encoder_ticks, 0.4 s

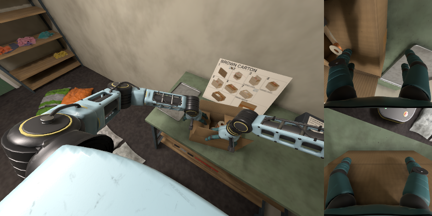R joints 96 32 -124 102 84 -57 -33, 446 -132 116, 5 0 -100, -23 97 -1, 112, tips 18 -66 131, 19 66 131, -19 66 131, -19 -67 131. L joints 59 26 -86 92 45 -64 -7, 512 26 99, 35 -18 -92, -15 96 -24, 112, tips 19 66 131, 19 -65 132, -19 -66 131, -19 66 131. Torso joints 862. Base. Head 29 54. Camera 117 35 692, 50 29 -82, 49 -87 0
3135,2418,632,3213,3009,1398,1677,112,18,-66,131,19,66,131,-19,66,131,-19,-67,131,2719,2345,1074,3096,2565,1314,1968,112,19,66,131,19,-65,132,-19,-66,131,-19,66,131,862,0,0,2048,2383,2668

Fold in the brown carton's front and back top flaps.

3130,2419,633,3208,3013,1402,1668,112,18,-66,131,19,67,130,-19,66,130,-19,-64,133,2823,2364,1143,3156,2678,1195,1937,112,19,66,131,19,-65,131,-19,-65,131,-19,66,131,863,0,0,2048,2383,2668
